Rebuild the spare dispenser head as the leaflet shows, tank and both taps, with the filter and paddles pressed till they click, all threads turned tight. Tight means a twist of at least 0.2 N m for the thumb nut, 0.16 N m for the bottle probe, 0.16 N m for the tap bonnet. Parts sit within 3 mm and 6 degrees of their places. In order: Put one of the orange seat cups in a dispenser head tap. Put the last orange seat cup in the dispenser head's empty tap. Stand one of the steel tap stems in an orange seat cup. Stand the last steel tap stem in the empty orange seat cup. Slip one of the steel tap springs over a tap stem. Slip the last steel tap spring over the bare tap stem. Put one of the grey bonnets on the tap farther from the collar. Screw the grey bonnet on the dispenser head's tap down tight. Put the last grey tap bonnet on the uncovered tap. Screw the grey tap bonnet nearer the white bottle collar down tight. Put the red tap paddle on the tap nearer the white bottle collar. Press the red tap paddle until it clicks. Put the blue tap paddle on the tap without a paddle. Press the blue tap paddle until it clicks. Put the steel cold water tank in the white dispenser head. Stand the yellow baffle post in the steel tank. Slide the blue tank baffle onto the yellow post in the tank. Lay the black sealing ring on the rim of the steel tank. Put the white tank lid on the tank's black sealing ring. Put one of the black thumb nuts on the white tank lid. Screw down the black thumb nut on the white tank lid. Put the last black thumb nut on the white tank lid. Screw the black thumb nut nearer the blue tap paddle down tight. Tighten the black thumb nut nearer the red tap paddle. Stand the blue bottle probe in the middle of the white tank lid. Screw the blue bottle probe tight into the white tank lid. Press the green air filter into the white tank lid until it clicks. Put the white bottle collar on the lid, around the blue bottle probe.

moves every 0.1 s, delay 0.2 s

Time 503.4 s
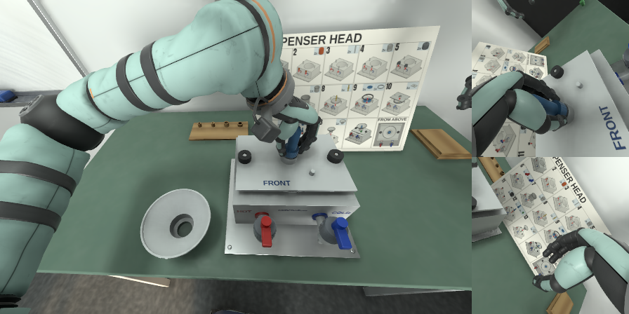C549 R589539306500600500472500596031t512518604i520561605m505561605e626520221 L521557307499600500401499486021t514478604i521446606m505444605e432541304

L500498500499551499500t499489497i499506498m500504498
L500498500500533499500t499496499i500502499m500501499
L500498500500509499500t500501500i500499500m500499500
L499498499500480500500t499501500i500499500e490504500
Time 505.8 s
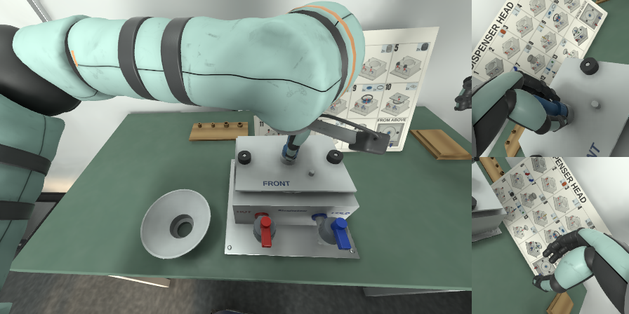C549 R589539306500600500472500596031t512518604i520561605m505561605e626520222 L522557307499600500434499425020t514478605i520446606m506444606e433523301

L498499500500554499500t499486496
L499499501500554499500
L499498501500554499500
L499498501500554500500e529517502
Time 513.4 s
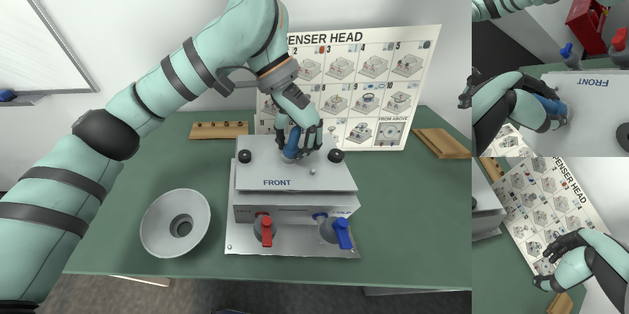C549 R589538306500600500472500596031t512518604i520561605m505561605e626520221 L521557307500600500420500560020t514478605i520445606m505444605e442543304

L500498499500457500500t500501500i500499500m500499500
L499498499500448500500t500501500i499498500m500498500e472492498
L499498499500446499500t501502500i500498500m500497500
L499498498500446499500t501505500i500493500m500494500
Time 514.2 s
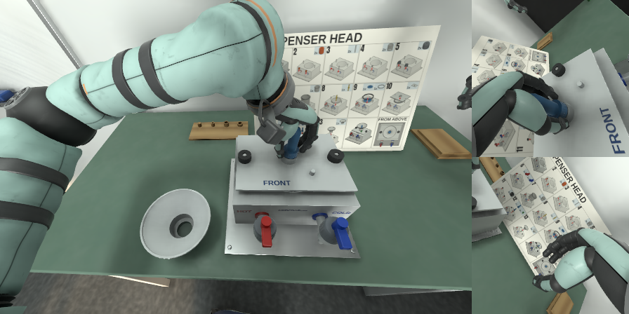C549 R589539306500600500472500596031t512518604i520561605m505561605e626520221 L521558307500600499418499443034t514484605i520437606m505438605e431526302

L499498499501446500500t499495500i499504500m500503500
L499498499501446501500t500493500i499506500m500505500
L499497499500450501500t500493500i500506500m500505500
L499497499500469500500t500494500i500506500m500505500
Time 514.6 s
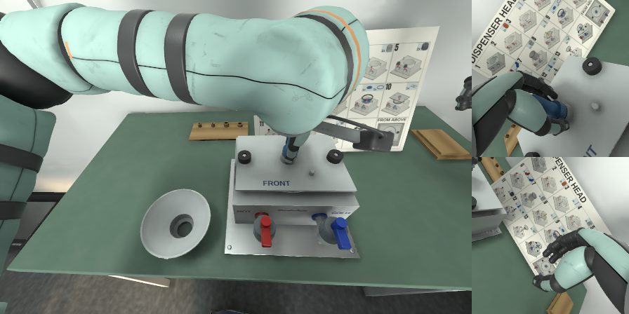C549 R589539306500600500472500596031t512518604i520561605m505561605e626520221 L521558307501600499486499401031t513482605i520439606m505438605e446504293

L499498499501494500500t500499500i500506500m500505500
L498499499500522501500i500506500m500501500e482522517
L498499499499543501500t501493498i500503499m500503499
L498499499500552500500t501487497i499505498m500505498
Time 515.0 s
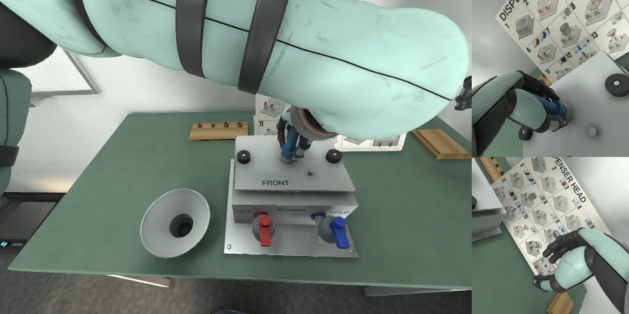C549 R589539306500600500472500596031t512518604i520561605m505561605e625520222 L521558307500600500516500401023t512480605i520445606m505443606e449501292

L499499498500554499500t501482495i499506497m500507497
L499499499500554499500
L499498500500554500500t500484495i499507498
L499498500500554500500
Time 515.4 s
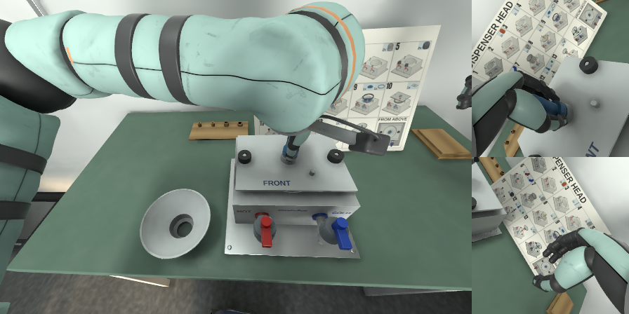C549 R589539306500600500472500596031t512518604i520561605m505561605e626520221 L522557307500600499442499418021t514478605i520445605m505444605e433522301

L499498500499554499500t499484496
L500498500499554499500e509537505
L500498500499554499500
L500498500499554499500
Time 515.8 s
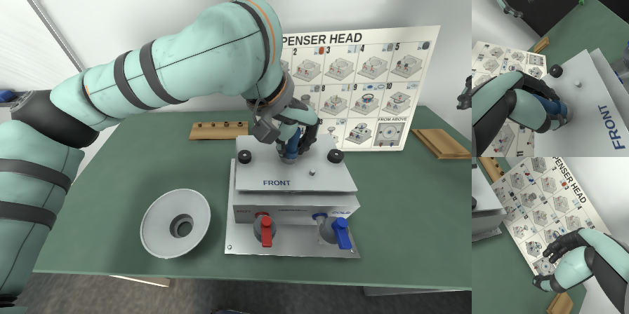C549 R589539306500600500472500596031t512518604i520561605m505561605e626520221 L521557307499600500401499486020t514478605i520445605m505444605e431539304

L500498500500550499500
L500498499500531499500
L500498499500512500500
Lt497485495
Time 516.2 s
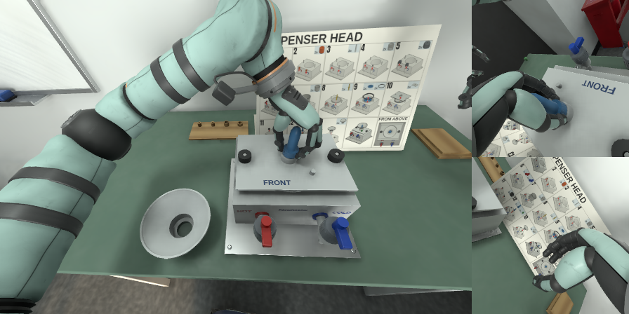C549 R589538306500600500472500596031t512518604i520561605m505561605e626520221 L521557307500600500418500557020t514477605i521445606m505444605e440543304

hold
Lt498489497i499506499m500505499
Lt500496499i500502499m500502499
L500498499500498500500t501500500i500499500m500499500
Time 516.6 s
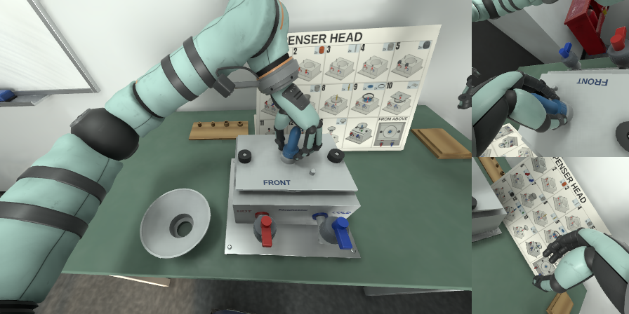C549 R589538306500600500472500596031t512518604i520561605m505561605e626520221 L521557307499600500420499561020t514477605i521445606m505444605e441543304

L500498499500479500500t500501500i500499500m500499500
L500498499500457500500t500502500i500498500m500498500
L499498499500448499500t500502500i500497500m500497500e473493498
L499497498500447499500t500505500i500494500m500494500
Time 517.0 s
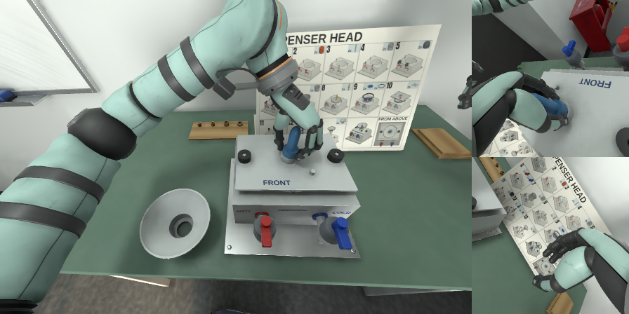C549 R589539306500600500472500596031t512518604i520561605m505561605e626520221 L521557307498600500405498531025t514480605i521443606m505443605e435541304

L499498498500446499500i499495500
L499499499500446499500t499503500m500497500
L500498499500446499500e509461494
L500497499500446500500
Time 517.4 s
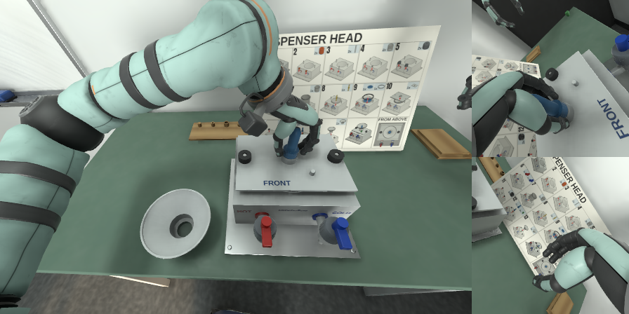C549 R589539306500600500472500596031t512518604i520561605m505561605e626520221 L521558307499600500408499461034t514484605i521438606m505437605e429530302

L499498498500446500500
L499498498501446500500t499494500i500504500m500503500
L499497499501446500500t499492500i500506500m500505500
L499497499500449501500i500506500m500505500
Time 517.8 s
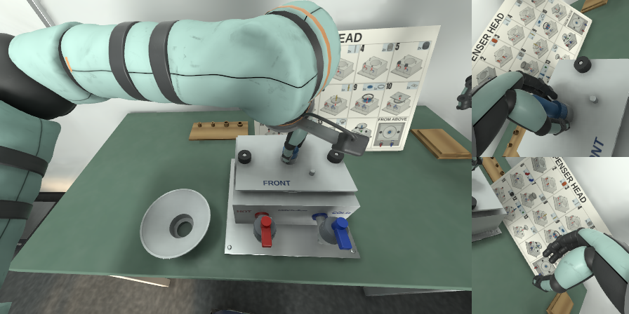C549 R589539306500600500472500596031t512518604i520561605m505561605e626520221 L521558307500600499466499406035t513485605i520437606m505437605e441508296

L499498499500469501500i500506500m500505500
Lt501499499i500506500m500505500
Li500507500m500501500
L498499499500504500500t501487496i499505498m500504498
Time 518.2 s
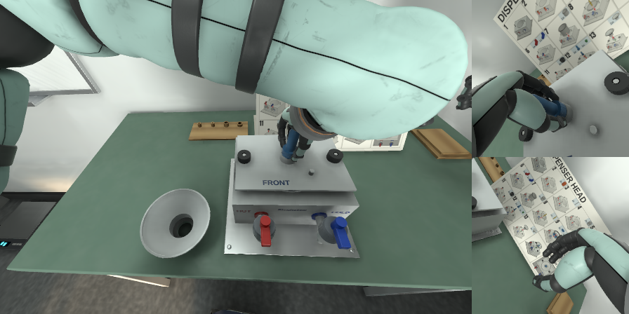C549 R589539306500600500472500596031t512518604i520561605m505561605e625520222 L521557307500600500524500403023t512479605i520444606m505442606e453497288

L499499498500520500500t502475493i498508497m500508497e483519516
L499499498500537500500t502472491i498510496m499510496
L498499499500544500500t502472490i498513495m499511495
L498499500500546500500t502472489m499513494
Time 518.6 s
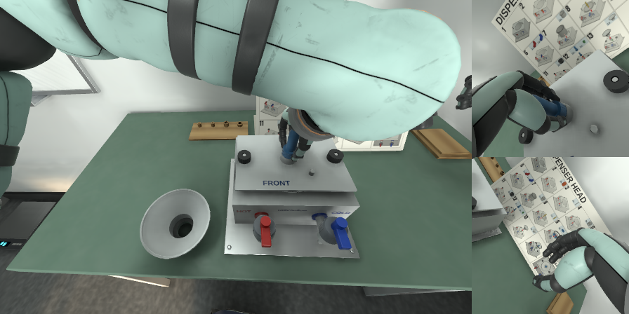C549 R589539306500600500472500596031t512518604i520561605m505561605e625520222 L521558307500600500503500400020t513477604i520445606m506444605e446504294

L498498500500546500500
L498498501500546499500m500512495
L499498501500546499500e479549511
L499498501500543499500
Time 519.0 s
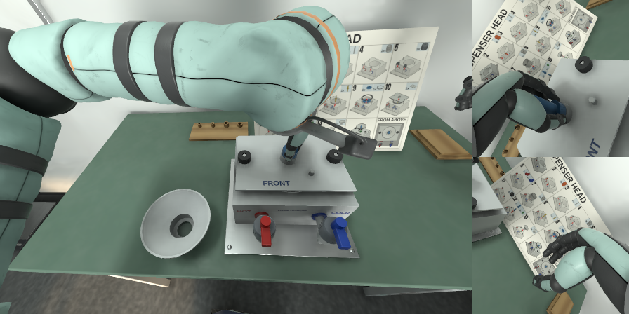C549 R589539306500600500472500596031t512518604i520561605m505561605e626520222 L521558307499600500438499421019t514477605i520446605m504444605e432523301

L499498501500526499500t498472489
L499498501500509499500
L500498500500502500500t493472489m501509496
hold
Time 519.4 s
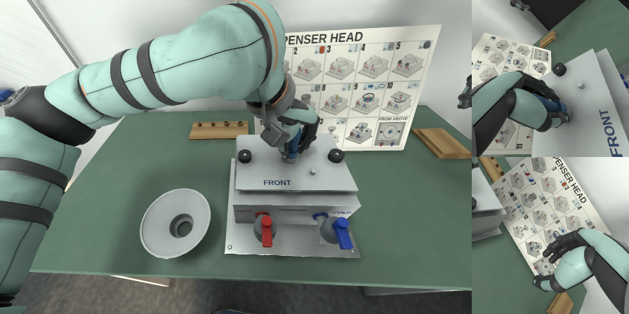C549 R589538306500600500472500596031t512518604i520561605m505561605e626520221 L521557307500600500408500460018t519477605i520446605m504446604e429533302

L499499500
Lt492472489
hold
Lt491472488
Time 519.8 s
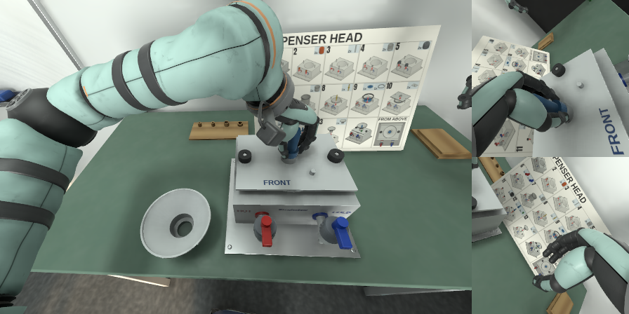C549 R589539306500600500472500596031t512518604i520561605m505561605e626520222 L521558307500600500408500460019t518477605i520446605m505445604e429533303

Lt493476491i499511497m500509497
L499498500500501500500t496490497i499505499m500504499
Lt501500500i500499500m500500499
L500498500500488500500t501501500m500499500
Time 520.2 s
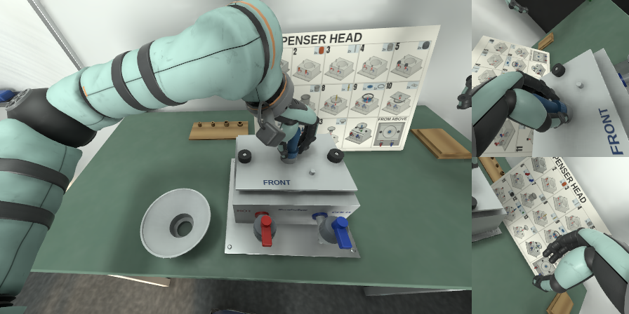C549 R589539306500600500472500596031t512518604i520561605m505561605e626520222 L521557307500600500408500460019t517477605i521446605m505445605e429533303

L500498500500471500500t500502500i500498500m500498500
L499498499500462500500t499501500i500498500m500497500
L499498498500459500500t500503500i500496500m500495500
L500498499500459500500t497506499i500495500m500495500
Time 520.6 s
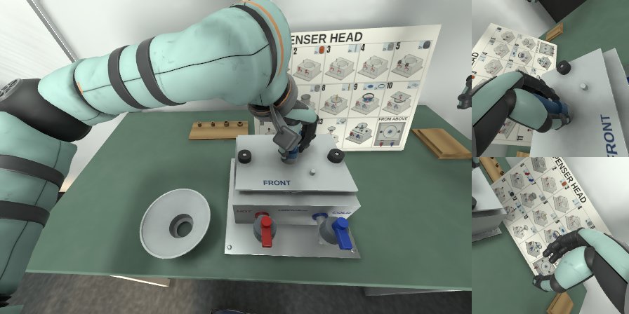C549 R589538306500600500472500596031t512518604i520561605m505561605e626520221 L521557307500600499423500436024t518480605i520444605m505443605e431524301

L500498499500459500500t495496500i500502500m501501501
L499498499501459500500t495493500i500505500m501504501
L499498498501460501500t497494500
L499498498500474501500t499498500i500506500m500506500
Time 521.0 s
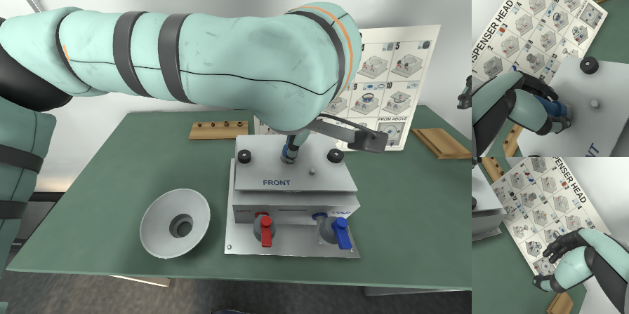C549 R589539306500600500472500596031t512518604i520561605m505561605e626520221 L521558307501600499476499403028t514482605i520441605m505440605e443507295

L499498499i499501500m500506500
Lt502489498i499504499m500505498
L498498499500502500500t503478493i498508497m499508496
L499498498500513500500t504469488i498513495m499512494e489518512
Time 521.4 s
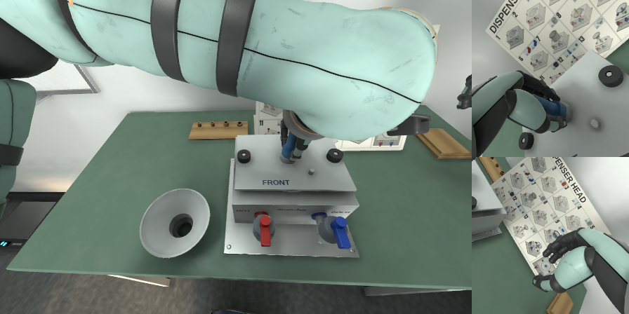C549 R589539306500600500472500596031t512518604i520561605m505561605e626520222 L521557307500600500506500400023t512480605i520445606m506444606e449501291

L499498499500528500500
L498498500500536499500i498514495m500514494
L499498500500538499500t501472489
L500498499500539500500t497472489m500512495
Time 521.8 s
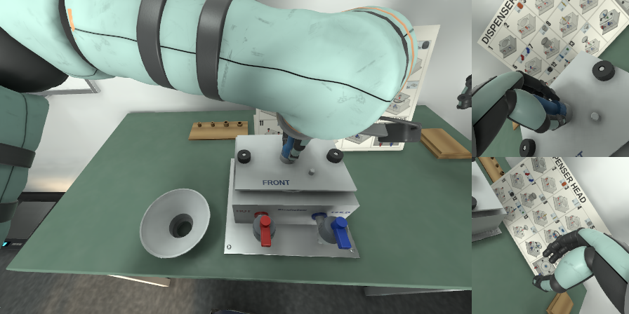C549 R589539306500600500472500596031t512518604i520561605m505561605e626520222 L521558307500600499478499402019t515477605i520445605m505445605e440511297

L501498499500538500500
L500498499500525499500t492472489i498515495
L498498499500510499500
Lt490473489i498512496
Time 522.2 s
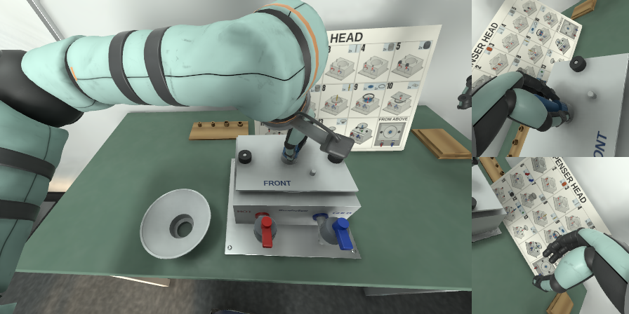C549 R589539306500600500472500596031t512518604i520561605m505561605e626520221 L521557307499600500430499428017t521476605i520447605m505446605e431524301

Lt489474489
Lt490477491i498511497m500510496
Lt495490498i499505499m500504499
Lt500501500i501500500m500499500
Li500499500
Lt499502500i500498500m500498500
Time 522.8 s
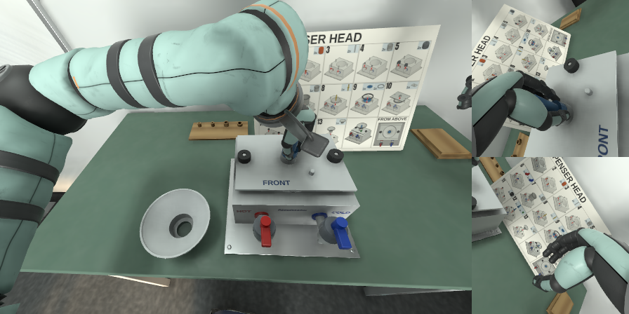C549 R589539306500600500472500596031t512518604i520561605m505561605e626520222 L521557307500600500427500431017t521476605i520446606m504446605e431525302

L499499499t499502500i500498500m500498500
Lt498505500i500496500m500495500
Lt494508500i500493500m501493500
Lt493506500i499495500m501495500
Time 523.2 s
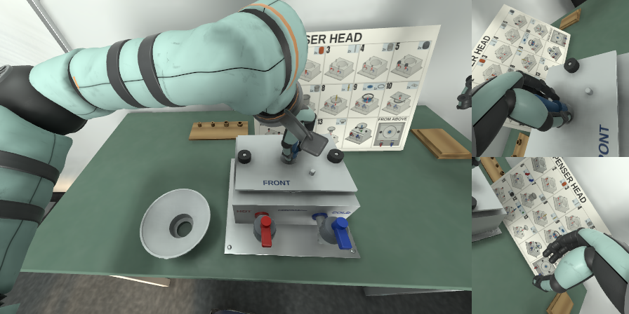C549 R589539306500600500472500596031t512518604i520561605m505561605e626520221 L521557307500600500427500431024t522479605i521443606m504443605e431525302

Lt494503500m501497500
Lt496500500
hold
R499498499t500498500i500502500m500502500 L499497499
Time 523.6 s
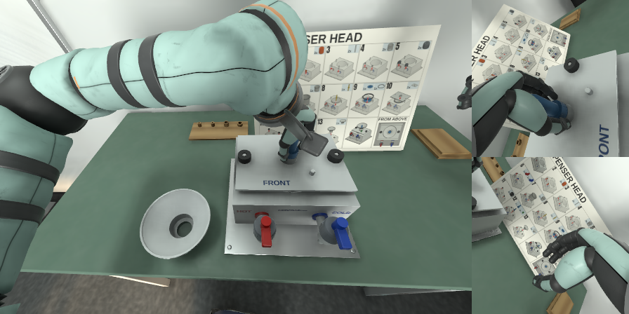C549 R589539306500600500472500596031t512518604i520561605m505561605e626520221 L521557307500600500427500432034t514484605i520438606m505437605e431525301

R507498500500501500500i500503500m500503500 L499490499t499500500
R518499501t500498500 L499480499
R528502502501504500500 L499468499
R537505502501509500500 L498460499
R543507503501511500500 L488460501500498500500
